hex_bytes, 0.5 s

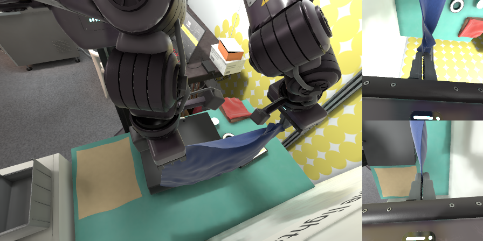R -10 341 156, 10 99 4, 37 0 -93, 2. L 289 357 257, 39 91 15, -36 0 93, 2. Base. Camera 848, 5 82 58, 100 -6 0

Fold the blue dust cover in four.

800819807800800800FF17F37EF86E7FD6ED80AFFF800800800
